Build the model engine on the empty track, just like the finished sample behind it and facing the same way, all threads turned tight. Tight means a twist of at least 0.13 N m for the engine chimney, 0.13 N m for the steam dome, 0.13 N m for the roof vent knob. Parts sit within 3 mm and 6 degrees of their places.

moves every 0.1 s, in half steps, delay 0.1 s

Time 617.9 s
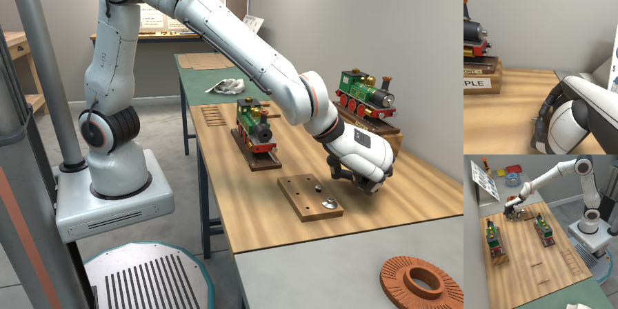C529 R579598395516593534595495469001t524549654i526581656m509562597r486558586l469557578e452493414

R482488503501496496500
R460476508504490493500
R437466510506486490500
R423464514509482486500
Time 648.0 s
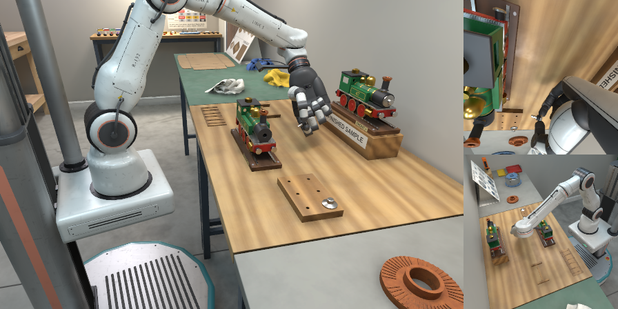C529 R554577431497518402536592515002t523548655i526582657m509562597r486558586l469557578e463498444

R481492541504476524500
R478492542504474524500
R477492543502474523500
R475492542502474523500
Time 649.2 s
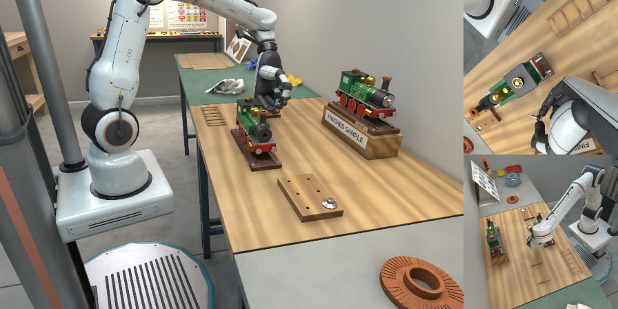C529 R543573462548534419469593520002t523548655i526582657m509562597r486558586l469557578e451494447

R478492539503470521500
R479498537502470520500
R478506539502470520500
R479516537503470521500
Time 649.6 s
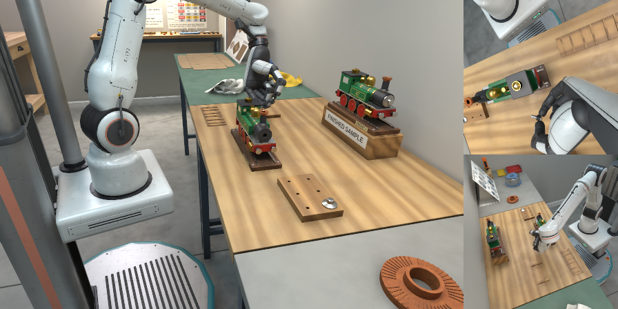C529 R539573471558542431452587513002t523548655i526582657m509562597r486558586l469557578e448493447

R476526535503470518500t501503498
R464532530503470518500
R449528520503470518500
R425522502503470518500
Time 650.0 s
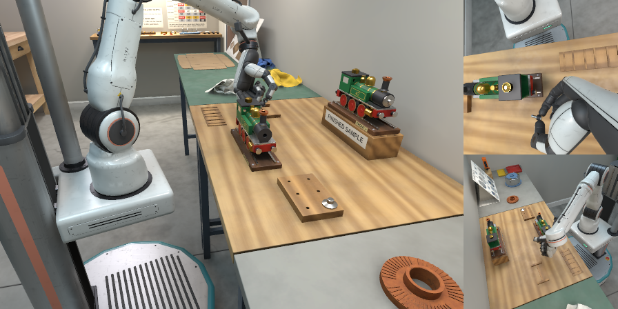C529 R533579479566552446439579501002t524549654i526582657m509562597r486558586l469557578e446493447

R404518487504472517500
R405526480503476515500
R423534480503480513500
R453536482502488510500
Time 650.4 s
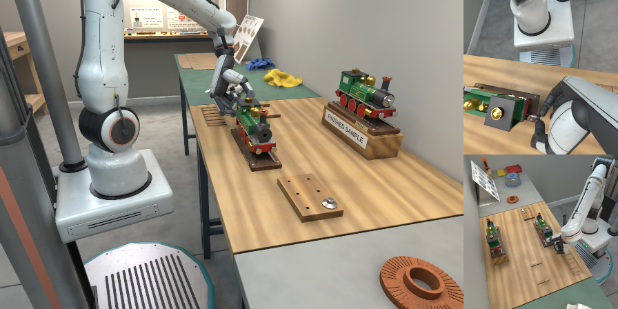C529 R514586478570560461432572488001t524549654i526582657m509562597r486558586l469557578e435489437

R477530484
R496516483500500503500
R503504484
R502498488
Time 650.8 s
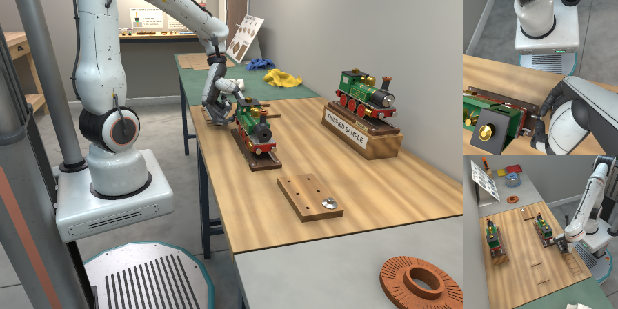C529 R510591475570562465430570486001t524549654i526582657m509562597r486558586l469557578e431488433

hold
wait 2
R501500498
hold
R501500498500502500500
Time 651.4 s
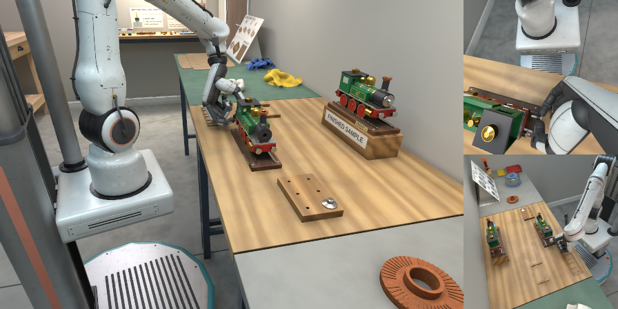C529 R510591474569563465430570486001t524549654i526582657m509562597r486558586l469557578e431488433

R501500496502504501500
R501500496502504501500
R503498497501504498500
R501500496501504498500
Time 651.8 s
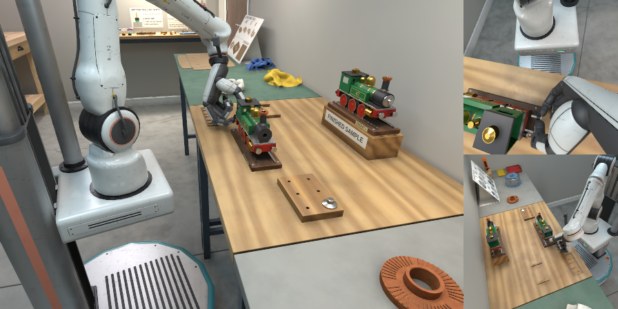C529 R510591474568563463429570488001t524549654i526582657m509562597r486558586l469557578e431488433

R501500493
R502498491
R502498491
R501500493
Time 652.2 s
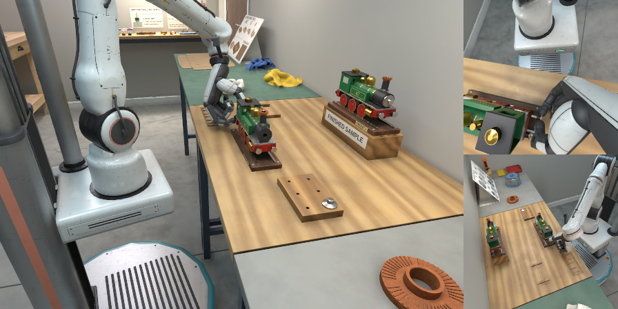C529 R511591473568563463429570489001t524549654i526582657m509562597r486558586l469557578e431488433

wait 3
R500498497
R501498496
R501498496t500501500
R501498496
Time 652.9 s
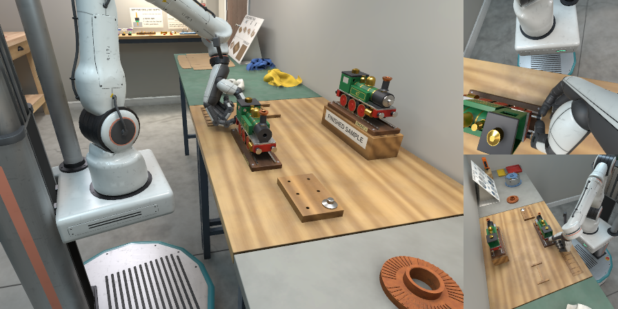C529 R511591472568563463429570489001t524549654i526582657m509562597r486558586l469557578e431488432

R499500494
R501500493
hold
hold
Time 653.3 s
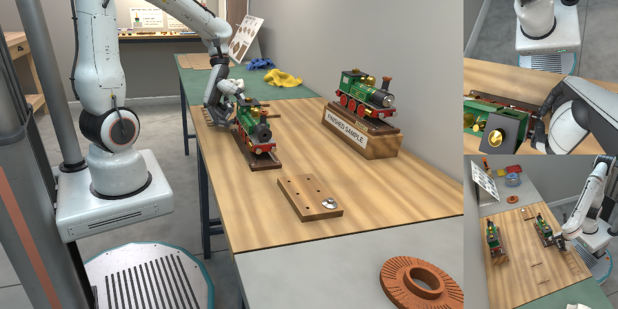C529 R511591471568563463429570489002t524548654i526582657m509562597r486558586l469557578e431488432

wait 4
R501500498
hold
hold
hold
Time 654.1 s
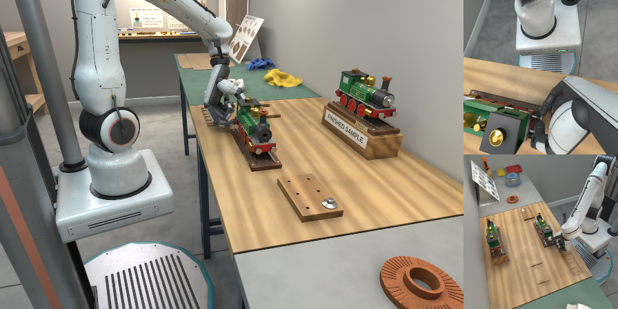C529 R511591471568563463429570489002t524548654i526582657m509562597r486558586l469557578e431488432

R499498494
R501498493
R502500491
R502500491
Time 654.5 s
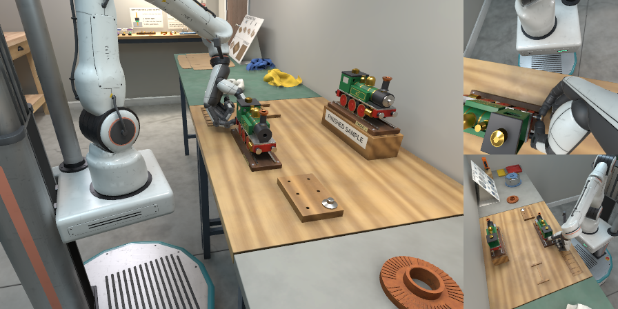C529 R511591470568563463429570489002t524548654i526582657m509562597r486558586l469557578e430488432

R502498491
R502498491
R501500493
hold
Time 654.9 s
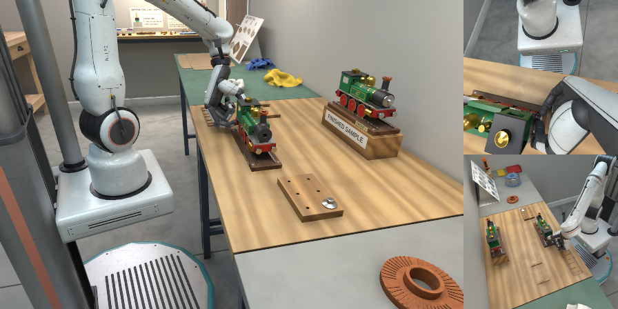C529 R512591469568563463429570489002t524548654i526582657m509562597r486558586l469557578e430488431

hold
hold
hold
Ri500499500
Rt499500500i500499500
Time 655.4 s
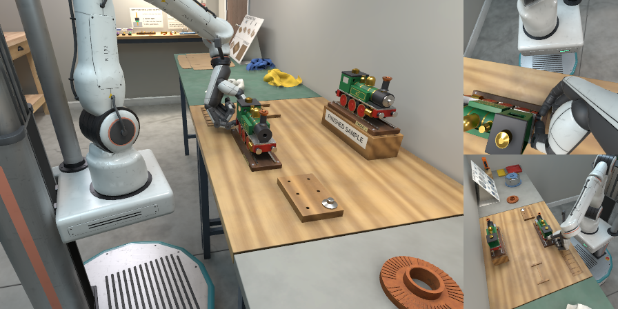C529 R512591469568563463429570489002t524548654i526582657m509562597r486558586l469557578e430488431

Rt500499500i500501500
Rt500498500i500502500
Rt501497500i500503500
Rt500497500i499503500
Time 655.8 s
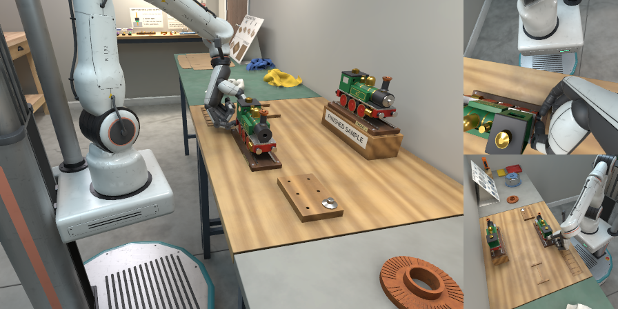C529 R512591469568563463429570489004t523547654i526583657m509562597r486558586l469557578e430488431

Rt500497500i499505499m500500503r500500503l500500502
Rl501498504
Rt501499500m500500503r500500503l501498504
Ri500501500m500500503r500500503l501499503
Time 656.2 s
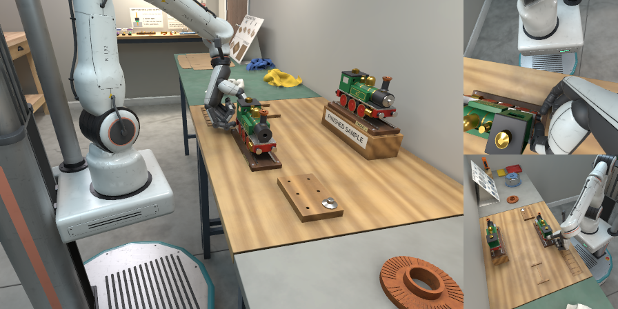C529 R512591469568563463429570489010t524544654i525589656m509562599r486558589l469556580e430488431

R501498508m500500503r500500503l500500502
R503498528m500500503l500500502
R524492540m500500503r500499502
R556484542500502500500
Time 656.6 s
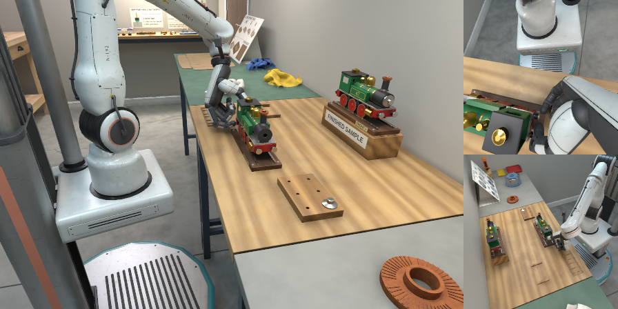C529 R512591473568563463429570489011t524543654i525590656m509561603r486558592l470555584e433488435

R585476535501510496500
R594470524499520492500
R584462508499526489500
R561452489500530484500
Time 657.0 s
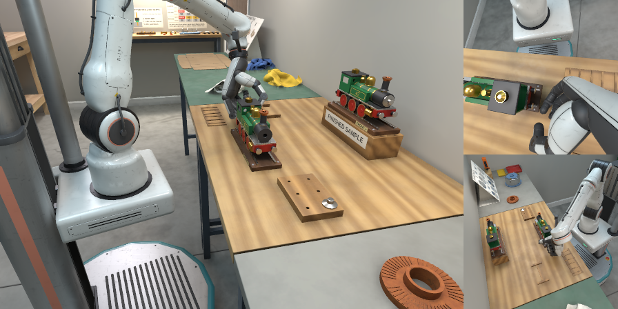C529 R528586479566561457430571495011t524543654i525590656m509561605r486557593l470555584e443491443

R539446472500532482500
R525448464498534483500
R518462463498532483500
R516478462497532482500
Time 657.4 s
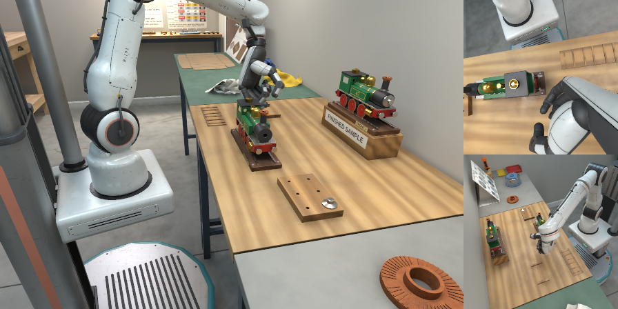C529 R538575474559555441439578511011t524543654i525590656m509561605r486557593l470555584e448493446

R516492462497534482500
R519502461497534482500
R518506463497532485500
R516508462497532485500
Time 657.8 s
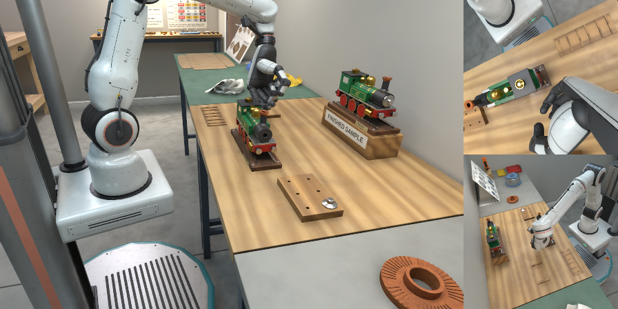C529 R542573464547546424457586525011t524543654i525590656m509561605r486557593l470555584e452494446

R516508462498532483500
R519508461498534483500
R519506461498532483500
R521506460497532482500
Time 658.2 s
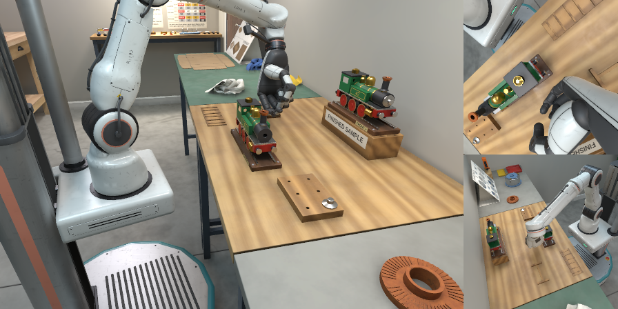C529 R545575455531540413475591533011t524543654i525590656m509561605r486557593l470555584e456496446

R518506460497532482500
R518508460497532482500
R519506459498530480500
R519506459498530480500
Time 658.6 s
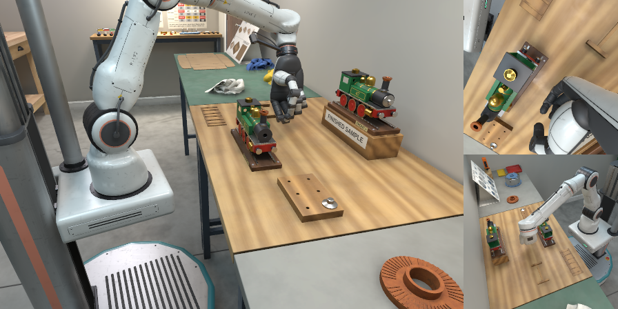C529 R549576446513535407496594534011t524543654i525590656m509561605r486557593l470555584e461497445

R519506459497530482500
R518506460497530482500
R519506459497530482500
R519504459497530482500
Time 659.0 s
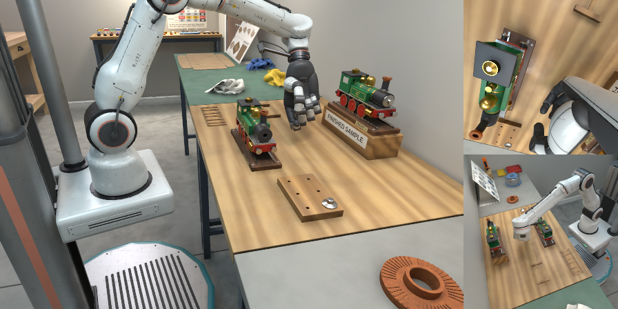C529 R552577438497532405515594532011t524543654i525590656m509561605r486557593l470555584e464499444

R519504459497530482500
R519506459497530479500
R519506459497530479500
R517504457495530481500
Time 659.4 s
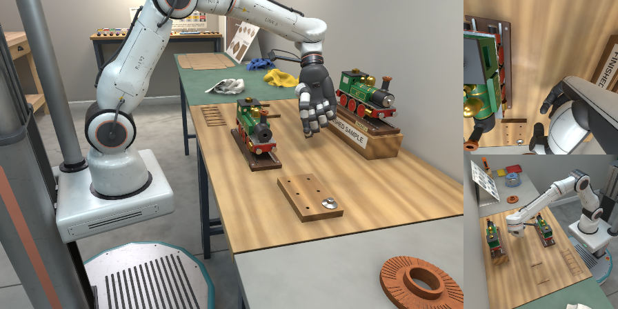C529 R555579429478532408535591523011t524543654i525590656m509561605r486557593l470555584e469501443

R517504457494530479500
R517504457494530479500
R517506457494530479500
R517504457494528479500
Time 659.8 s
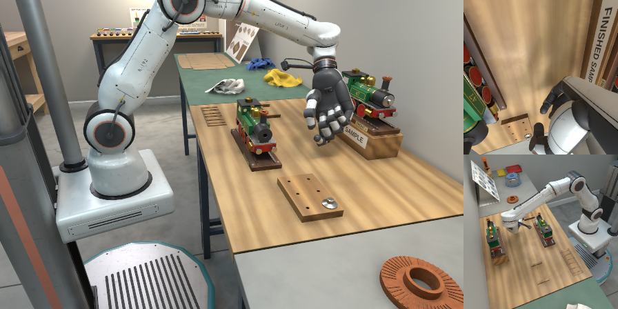C529 R558580421462533414553585509011t524543654i525590656m509561605r486557593l470555584e474504440

R516504456494528479500
R513502459494530479500
R509502461494530479500
R504502461494528479500
